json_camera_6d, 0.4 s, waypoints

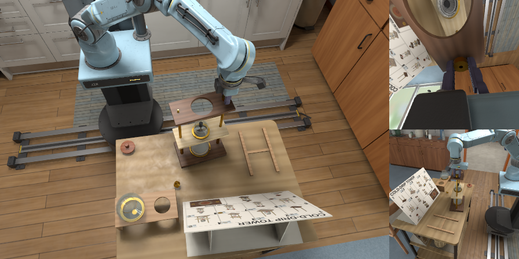R 103 -96 836, -1 50 87, -19 -85 49, 23. Base. Camera 1742, 0 -50 -87
{"arm": {"position": [0.103, -0.096, 0.836], "rotation": [-0.983, 0.157, -0.099, -0.185, -0.854, 0.486], "gripper": 0.023}, "base": [0.000, 0.000, 0.000]}

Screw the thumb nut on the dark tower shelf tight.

{"arm": {"position": [0.093, -0.097, 0.838], "rotation": [-0.759, -0.569, 0.315, 0.651, -0.655, 0.384], "gripper": 0.013}, "base": [0.000, 0.000, 0.000]}
